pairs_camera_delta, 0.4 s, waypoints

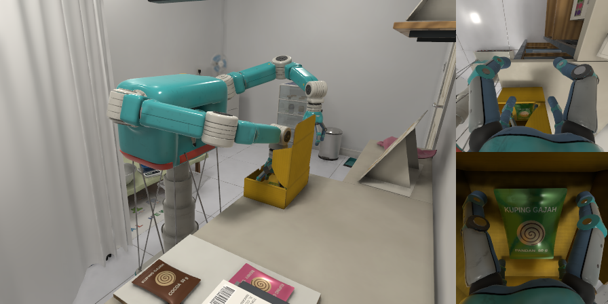R 176 138 1111, -2 94 34, -22 -34 91, 126, tips 0 -83 117, 83 0 117, 0 83 117, -83 0 117. L 360 -55 1264, 0 94 34, 98 -7 19, 89, tips 0 51 123, 51 0 123, 0 -51 123, -51 0 123. Base. Camera 1327, 2 -94 -34

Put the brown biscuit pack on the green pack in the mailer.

R: position x=-28 y=-76 z=-28 rotation rx=+0.2 ry=+0.0 rz=+0.2 thumb thumb_x=+0 thumb_y=+0 thumb_z=+0 index index_x=-1 index_y=+0 index_z=+0 middle middle_x=+0 middle_y=+1 middle_z=+0 ring ring_x=+0 ring_y=+0 ring_z=+0 | L: position x=+0 y=+0 z=+0 grip=+1 index index_x=+0 index_y=+0 index_z=+0 middle middle_x=+0 middle_y=-1 middle_z=+1 ring ring_x=+1 ring_y=+0 ring_z=+0 | base forward=+0 left=+0 turn_left=+0.0
